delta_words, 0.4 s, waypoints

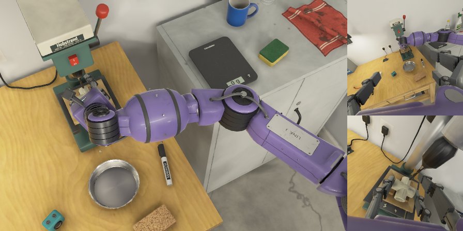R -264 929 589, -38 57 73, 76 -25 60, 61. L -29 699 37, -33 37 87, 94 9 32, 128. Camera 1119, -1 87 49, 100 1 0

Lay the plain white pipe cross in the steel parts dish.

R right 66 down 22 near 135 tipnear 1 ccw 19 tipright 2 close 10 L right 0
